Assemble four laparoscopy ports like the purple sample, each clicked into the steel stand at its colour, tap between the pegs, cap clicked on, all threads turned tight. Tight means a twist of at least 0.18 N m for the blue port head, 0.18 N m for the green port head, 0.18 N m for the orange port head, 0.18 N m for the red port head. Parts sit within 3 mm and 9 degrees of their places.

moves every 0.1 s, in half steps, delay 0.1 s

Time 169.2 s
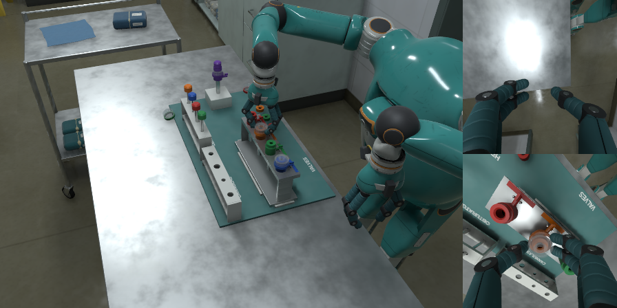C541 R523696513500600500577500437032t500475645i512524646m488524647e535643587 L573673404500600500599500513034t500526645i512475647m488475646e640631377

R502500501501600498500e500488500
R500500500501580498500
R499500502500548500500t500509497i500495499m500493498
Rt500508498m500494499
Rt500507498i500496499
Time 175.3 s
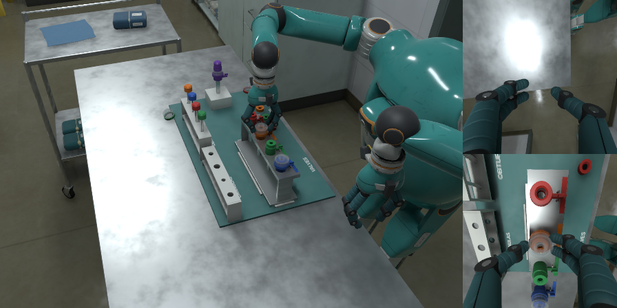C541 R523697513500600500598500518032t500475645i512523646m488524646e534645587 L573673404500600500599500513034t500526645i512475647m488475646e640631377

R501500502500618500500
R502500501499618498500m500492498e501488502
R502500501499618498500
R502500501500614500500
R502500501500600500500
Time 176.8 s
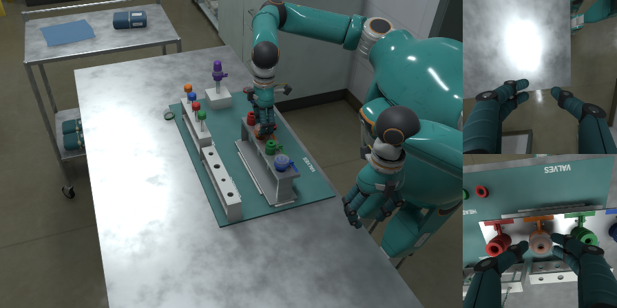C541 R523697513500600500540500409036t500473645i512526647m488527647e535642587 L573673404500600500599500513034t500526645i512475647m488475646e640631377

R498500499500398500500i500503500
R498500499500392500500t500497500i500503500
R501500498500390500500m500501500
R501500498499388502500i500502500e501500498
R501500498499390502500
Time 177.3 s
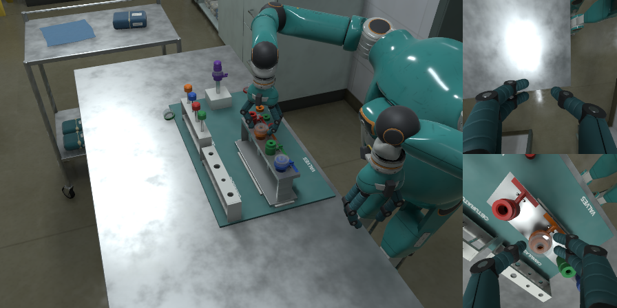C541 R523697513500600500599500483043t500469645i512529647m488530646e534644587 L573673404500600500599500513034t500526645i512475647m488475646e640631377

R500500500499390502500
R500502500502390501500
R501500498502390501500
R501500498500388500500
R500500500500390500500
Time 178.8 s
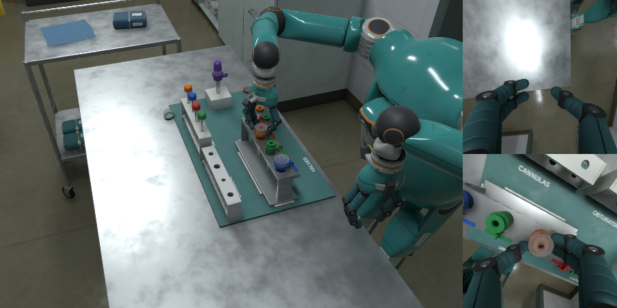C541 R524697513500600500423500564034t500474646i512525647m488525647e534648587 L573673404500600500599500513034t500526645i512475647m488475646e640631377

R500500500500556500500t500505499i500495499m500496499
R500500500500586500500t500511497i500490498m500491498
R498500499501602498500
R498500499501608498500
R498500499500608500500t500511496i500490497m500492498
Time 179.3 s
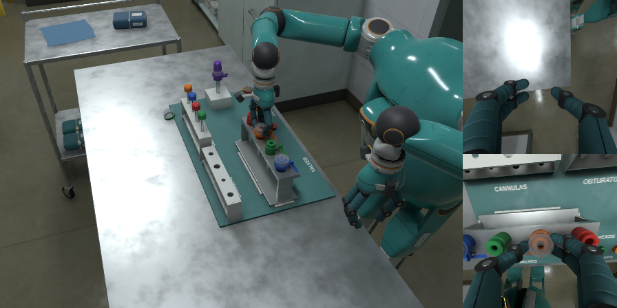C541 R524697513500600500489500599032t500475645i512524647m488524646e534647586 L573673404500600500599500513034t500526645i512475647m488475646e640631377

R499500502500610500500t500513496i500489497m500491498
R499500502500610500500t500514495i500488496m500490497e501488502
R499500502500610500500t500515495i500488496m500490497
R499500502500610500500
R499500502499610498500i500488497
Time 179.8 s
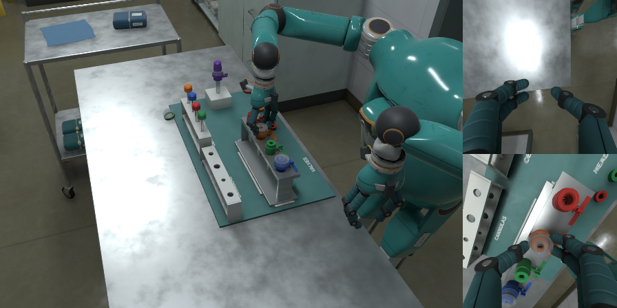C541 R523697513499600500579500562031t500476645i512523646m488523646e534646587 L573673404500600500599500513034t500526645i512475647m488475646e640631377

R499500502499606498500
R499500502500592500500
R499500502500574500500
R501500502500544500500
hold
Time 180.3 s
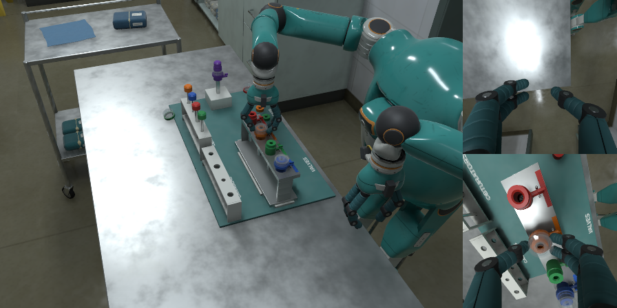C541 R523697513500600500600500493031t500476645i512523646m488523646e534645587 L573673403500600500599500513034t500526645i512475647m488475646e640631377

hold
hold
R499500502500512500500
R499500502500528500500
R501500502501538498500
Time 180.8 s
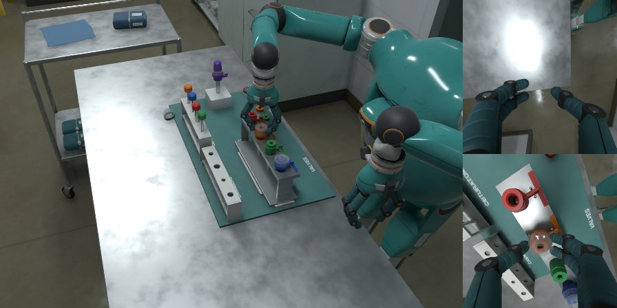C541 R523697513500600500598500482031t500476645i512523646m488523646e534645587 L573673403500600500599500513034t500526645i512475647m488475646e640631377

R501500502501544498500
R501500502500548500500
R501500502500548500500
R501500502500536500500e501490502
R500500500500484500500
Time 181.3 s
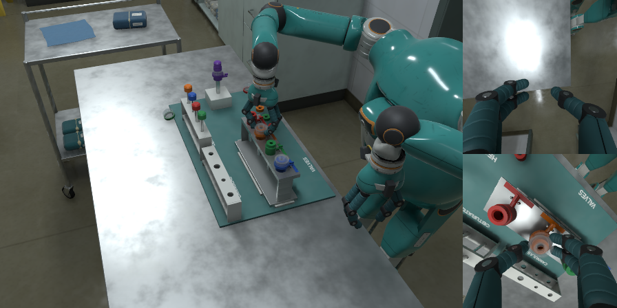C541 R523697513500600500585500447031t500476645i512523646m488524646e534644587 L573673404500600500599500513034t500526645i512475647m488475646e640631377

hold
hold
hold
hold
R500500500500504500500t500509498i500494499m500494499
R500500500500506500500t500501500i500499500m500499500
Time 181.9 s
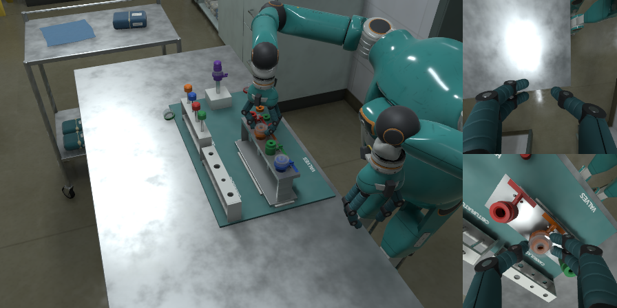C541 R523697513500600500590500456031t500476645i512523647m488524646e534644587 L573673404500600500599500513034t500526645i512475647m488475646e640631377

Rt500499500i500501500m500501500
Rt500498500i500503500m500503500
Rt500497500i500504500m500504500
Rt500495500i500506500m500505500
Rt500496500i500504500m500503500
hold
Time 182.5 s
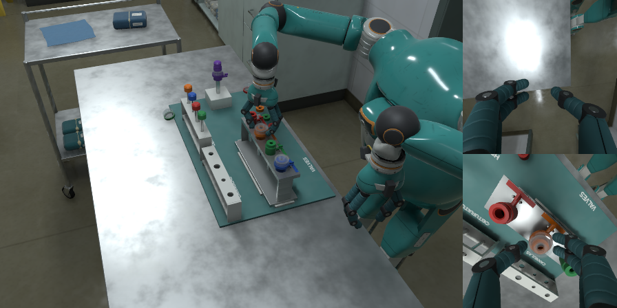C541 R523697513500600500589500455043t500470645i512530647m488530647e534644587 L573673404500600500599500513034t500526645i512475647m488475646e640631377

R500496500t500497500i500502500m500502500
R501476502m500502500
R500456506500502500500
R498458514500504500500
R498472524500504500500
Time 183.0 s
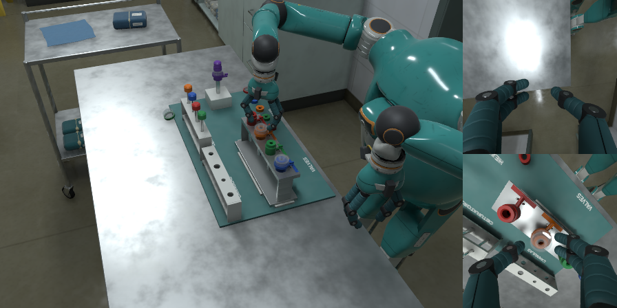C541 R523690515500600500589500454047t500467645i512531647m488531647e535640588 L573673404500600500599500513034t500526645i512475647m488475646e640631377

R497478543500508500500
R499480558500512500500
R500488556500512500500
R497498549500510500500
R496512563500514500500
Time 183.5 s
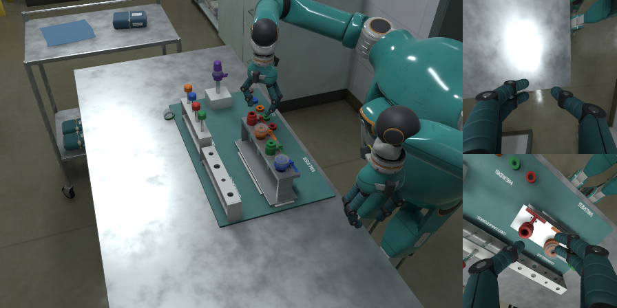C541 R523686528499600500584500446048t500467645i512531647m488531647e540638600 L573673404500600500599500513034t500526645i512475647m488475646e640631377

R496524586500518500500
R497530607500522500500
R496534617501524498500
R496538617501526498500
R494540616502526501500
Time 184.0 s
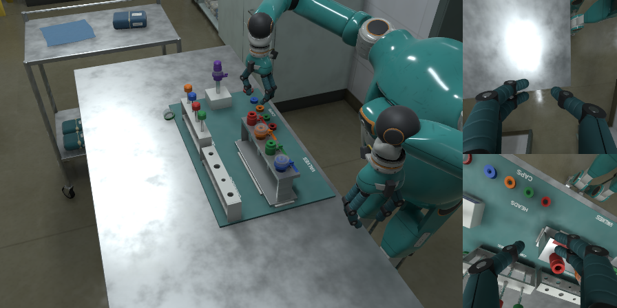C541 R521695555500600500571500430048t500467645i512531647m488531647e555638622 L573673404500600500599500513034t500526645i512475647m488475646e640631377

R494540616502524501500
R494538616500524500500
R494538616500524500500
R496538617500526500500
R497538615500526500500
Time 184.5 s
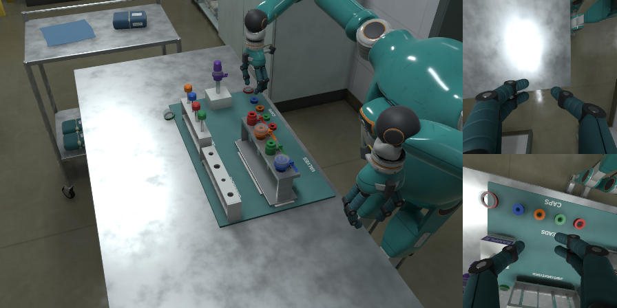C541 R520705587500600500553500415048t500467645i512531647m488531647e575633636 L573673404500600500599500513034t500526645i512475647m488475646e640631377

R494540616502524501500
R495540614502524501500
R496538611500524500500
R496536584500518500500
R497534551502510501500
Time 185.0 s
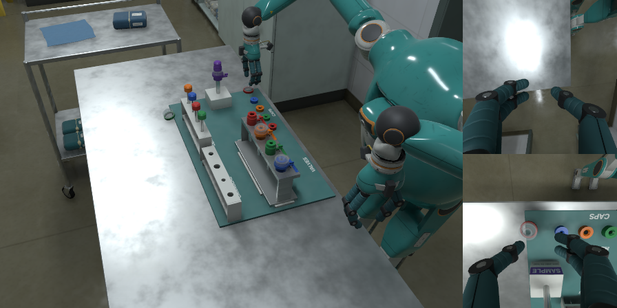C541 R519716615500600500534500406048t500467645i512531647m488531647e584629639 L573673404500600500599500513034t500526645i512475647m488475646e640631377

R499522520
hold
R500500500
hold
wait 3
R498518499498500501500
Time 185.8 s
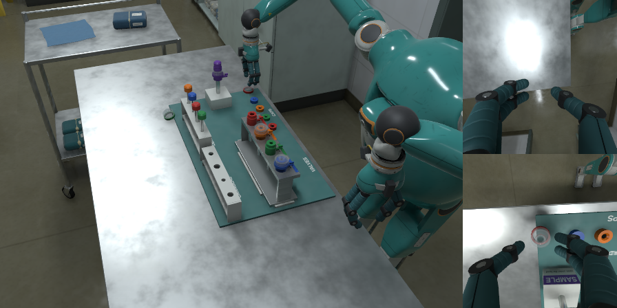C541 R519718618500600501533501405048t500467645i512531647m488531647e584630639 L573673404500600500599500513034t500526645i512475647m488475646e640631377

R496536499498502501500
R496542501498504499500
R498536501500504500500t500504500i500495500m500496500
R500522500t500511500i500494500m500490500
R500506500500496500500i500494500m500495500
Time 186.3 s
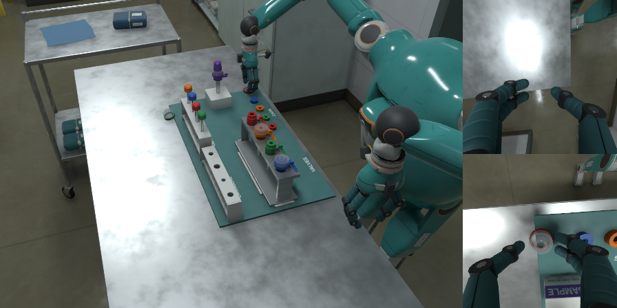C541 R518727618500600500531500405044t500469645i512529647m488530647e581633639 L573673404500600500599500513034t500526645i512475647m488475646e640631377

Rt500505500i500494500m500495500
Ri500498499m500498499
Rt500505498i500496498m500494498
Rt500509497i500494498m500492498
hold
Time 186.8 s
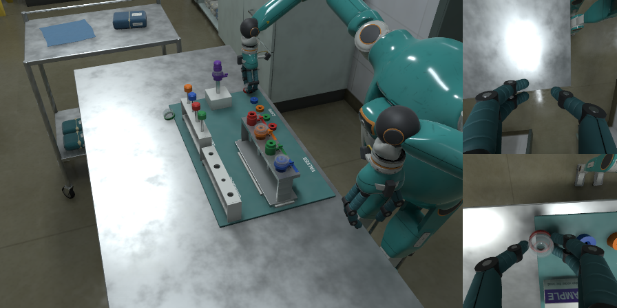C541 R518727618500600499532499405033t500475646i512525646m488525646e581633639 L573673404500600500599500513034t500526645i512475647m488475646e640631377

hold
R501476490500498500500
R500452475500496500500
R500442444500488500500
R501448411500478500500
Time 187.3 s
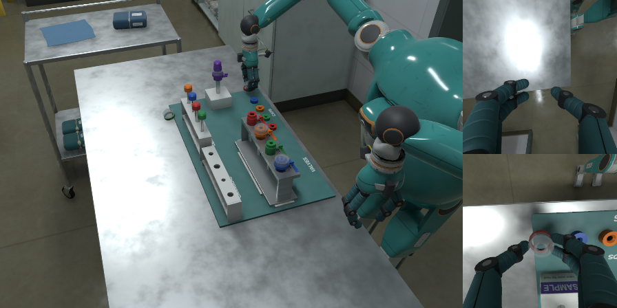C541 R518720615500600499534499406032t500476645i512525646m488525646e582631639 L573673404500600500599500513034t500526645i512475647m488475646e640631377

R498452392500474500500
R498452390500474500500
R500452390500476500500e454512479
R500452390500476500500e445514473
R498450392500474500500
